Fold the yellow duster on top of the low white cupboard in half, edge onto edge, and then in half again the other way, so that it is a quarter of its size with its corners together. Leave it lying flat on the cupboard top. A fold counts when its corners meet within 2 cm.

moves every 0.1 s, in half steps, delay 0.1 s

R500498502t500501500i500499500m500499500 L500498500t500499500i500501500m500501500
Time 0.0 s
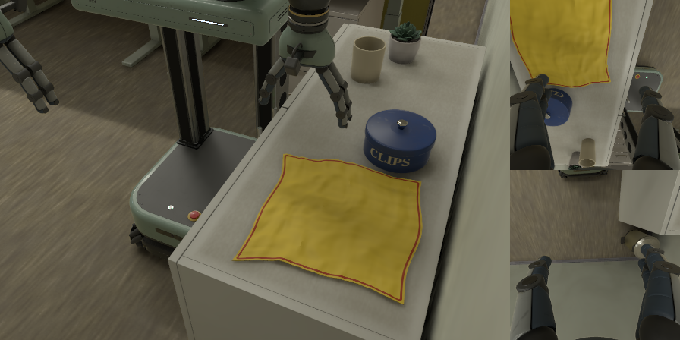C542 R398597412500600500590500456126t500425646i512574647m488574647e399541436 L516613417500600500410500544126t500575645i512426647m488426647e509557441

R512504501500506498500t500512500i500488500m500488500 L503502497500506500500t500488500i500512500m500512500
R531514499501514494500 L511508490500514500500i500512500m500512500
R556526499500526490500t500511499i500489499m500489499 L519516480500526498500t500489500i500511500m500511500
R577538498501536486500t500507499i500490499m500490499 L527522471500536498500t500493499i500511499m500511499
R591544497502542484500t500506500i500489500m500489500 L533526467499542496500t500494500i500511500m500511500
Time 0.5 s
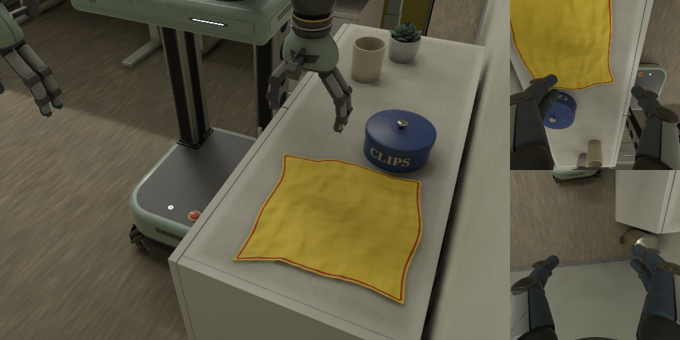C542 R403599412503600500585498448106t500438646i512560647m488560647e401543436 L518615415500600500415500552106t500562646i512439647m488439647e511558440

R597548498502546482500t500506500i500488500m500488500 L535528465499546496500t500494500i500511500m500511500
R599548499502546482500t500506500i500488500m500488500 L535528465499548496500t500494500i500512500m500512500
R595546498502548482500t500507500i500488500m500488500 L533528465501548496500t500493500i500512500m500512500
R595546498502548482500t500508500i500488500m500488500 L533528465499548496500t500492500i500512500m500512500
R593544497502548482500t500509500i500488500m500488500 L533528467499546496500t500491500i500512500m500512500
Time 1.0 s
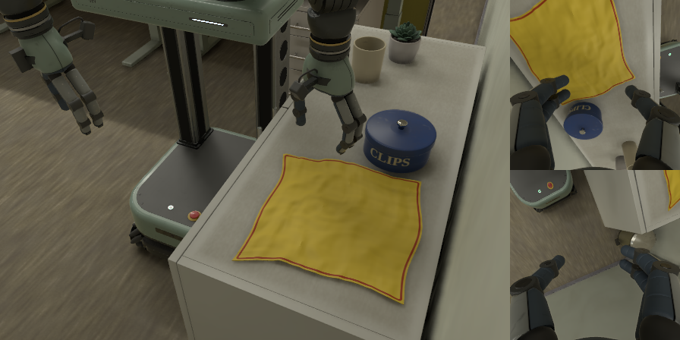C542 R423609411515599499564490424079t500447646i512543647m488543647e412552436 L525621408503600500436502576079t500553646i512456647m488456647e515562433

R593544499503546480500t500509500i500488500m500488500 L533526467499548498500t500491500i500512500m500512500
R591544499501546480500t500509500i500495500m500495500 L533526467500548498500t500491500i500510500m500510500
R591544499500548482500t500509500i500495500m500495500 L531526466501548496500t500491500i500505500m500505500
R593546499500548482500t500511500i500496500m500496500 L533526467499546496500t500489500i500504500m500504500
R593544499502548482500t500508500i500499500m500499500 L532526469499546496500t500488500i500502500m500502500
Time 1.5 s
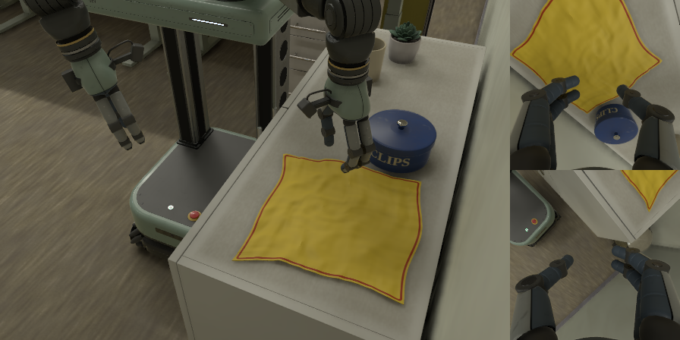C542 R442619410526596494534485407054t500461646i512531647m488531647e422561439 L531627401504600499464503593053t500540646i512470647m488470647e521567426

R593544499503548480500t500507499i500493499m500493499 L532526469499546496500t500497499i500505499m500505499
R593544499503548480500t500505500i500499500m500499500 L533526467501548496500t500489497i500510497m500510497
R593544499502548482500t500508499i500493499m500493499 L533526467501548496500t500496499i500503499m500503499
R595546500502546482500t500516496i500489497m500489497 L533528467499548498500t500490498i500504499m500504499
R597546500500546482500t500500501i500501500m500501500 L533528467499548498500t500502502i500494502m500494502
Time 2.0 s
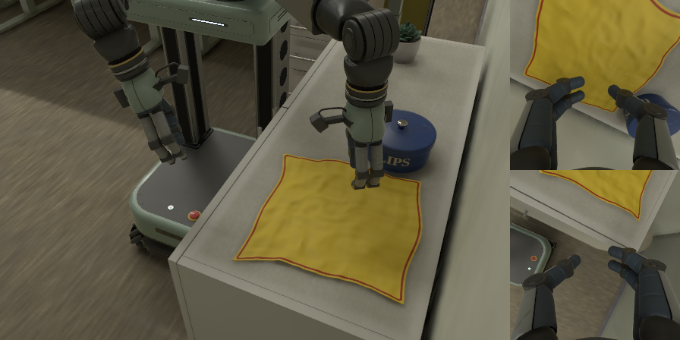C542 R461628410534593485499484401037t500472645i512526646m488526646e434571443 L539633394506600497497503600033t500527644i512477645m488477645e526572420

R598548501500548482500t500496501i500505501m500505501 L535528465499548498500
R601548499500548482500 L535528463499546496500
R593544499502544482500 L533526467499542496500t500502500
R581538498502538484500 L527524471501538496500
R557528501501526488500 L519516480500528498500
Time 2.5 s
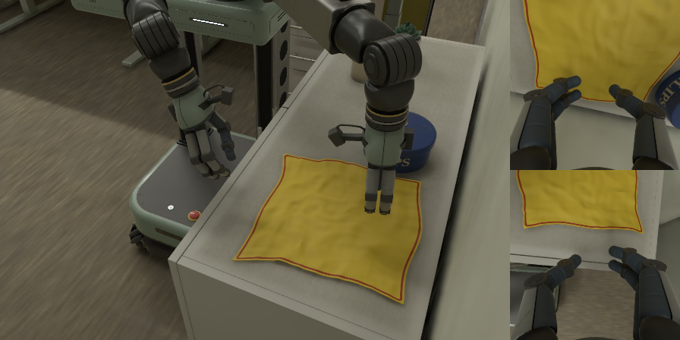C542 R481638409539589474466488407040t500471645i512528647m488528647e449581449 L546639387507600495528503596040t500529646i512472647m488472647e532577414

R533514501
hold
hold
R500498502500500500500
hold
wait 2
